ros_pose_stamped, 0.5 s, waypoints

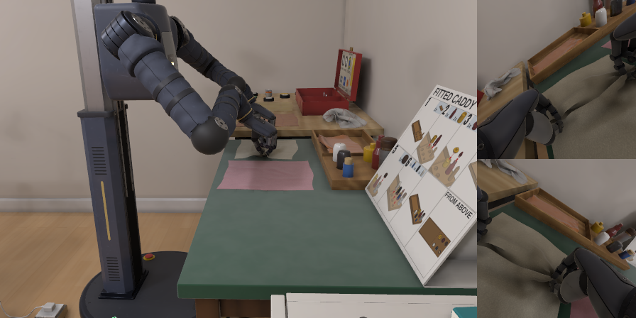R 406 19 762, 0 12 -99, 100 -4 0, 0, tips 16 39 121, 17 54 123, 6 44 71, -10 40 63, -21 39 57. L 400 197 763, 1 -12 -99, -100 4 -1, 0, tips 16 -40 121, 17 -53 122, 6 -44 65, -10 -42 58, -22 -41 53. Base. Camera 453 -1313 1150, -10 95 -29, 100 9 -3
right_pose: {position: {x: 0.4064, y: 0.0189, z: 0.7621}, orientation: {x: -0.720, y: -0.691, z: -0.043, w: 0.043}}
right_gripper: {position: 0.0000}
right_thumb: {thumb_x: 0.0162, thumb_y: 0.0392, thumb_z: 0.1215}
right_index: {index_x: 0.0170, index_y: 0.0542, index_z: 0.1225}
right_middle: {middle_x: 0.0064, middle_y: 0.0436, middle_z: 0.0711}
right_ring: {ring_x: -0.0101, ring_y: 0.0404, ring_z: 0.0630}
right_little: {little_x: -0.0211, little_y: 0.0391, little_z: 0.0567}
left_pose: {position: {x: 0.4000, y: 0.1970, z: 0.7631}, orientation: {x: 0.692, y: -0.719, z: 0.046, w: 0.041}}
left_gripper: {position: 0.0000}
left_thumb: {thumb_x: 0.0158, thumb_y: -0.0398, thumb_z: 0.1210}
left_index: {index_x: 0.0169, index_y: -0.0529, index_z: 0.1217}
left_middle: {middle_x: 0.0064, middle_y: -0.0443, middle_z: 0.0652}
left_ring: {ring_x: -0.0102, ring_y: -0.0420, ring_z: 0.0581}
left_little: {little_x: -0.0217, little_y: -0.0407, little_z: 0.0533}
base: {forward: 0.0000, left: 0.0000, turn_left: 0.000}

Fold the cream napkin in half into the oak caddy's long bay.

right_pose: {position: {x: 0.4065, y: 0.0191, z: 0.7591}, orientation: {x: -0.720, y: -0.691, z: -0.042, w: 0.043}}
right_thumb: {thumb_x: 0.0180, thumb_y: 0.0579, thumb_z: 0.1141}
right_index: {index_x: 0.0205, index_y: 0.0349, index_z: 0.1138}
right_middle: {middle_x: 0.0065, middle_y: 0.0438, middle_z: 0.0654}
right_ring: {ring_x: -0.0100, ring_y: 0.0409, ring_z: 0.0582}
right_little: {little_x: -0.0208, little_y: 0.0396, little_z: 0.0535}
left_pose: {position: {x: 0.3932, y: 0.1975, z: 0.7602}, orientation: {x: 0.692, y: -0.719, z: 0.045, w: 0.041}}
left_thumb: {thumb_x: 0.0178, thumb_y: -0.0596, thumb_z: 0.1132}
left_index: {index_x: 0.0201, index_y: -0.0351, index_z: 0.1143}
left_middle: {middle_x: 0.0064, middle_y: -0.0448, middle_z: 0.0631}
left_ring: {ring_x: -0.0101, ring_y: -0.0431, ring_z: 0.0558}
left_little: {little_x: -0.0217, little_y: -0.0416, little_z: 0.0518}
base: {forward: -0.0001, left: 0.0000, turn_left: 0.000}
